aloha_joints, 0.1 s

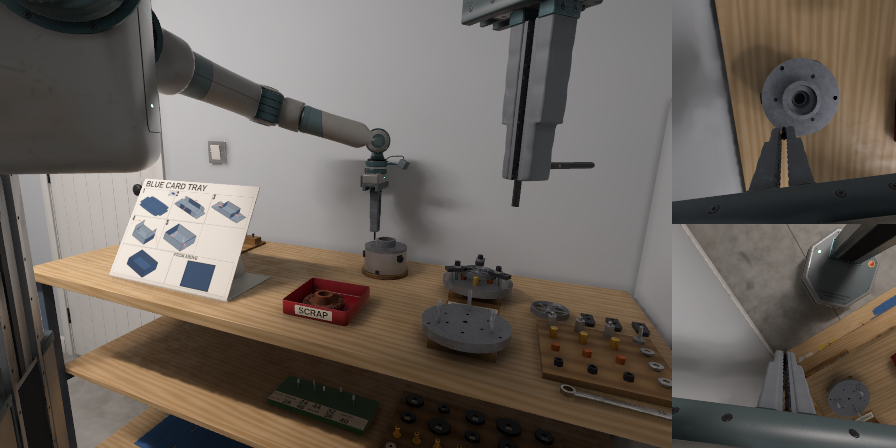R joints 115 71 -104 132 -78 92 -123, 426 -358 371, 0 0 -100, -6 100 0, 4. L joints 77 47 -94 70 87 -74 161, 692 432 127, 0 -1 -100, -67 -74 0, 9. Torso joints 897. Base. Camera 167 -599 390, 35 91 -21, 93 -36 1
[1.349, 0.825, -1.644, 1.216, 1.513, -1.288, 2.815, 0.07, 2.000, 1.239, -1.819, 2.309, -1.364, 1.599, -2.151, 0.03, 0.897, 0.000, 0.000, 0.000]

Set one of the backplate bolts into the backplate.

[1.346, 0.826, -1.644, 1.215, 1.512, -1.285, 2.813, 0.00, 2.001, 1.239, -1.818, 2.309, -1.364, 1.599, -2.151, 0.00, 0.897, 0.000, 0.000, 0.000]
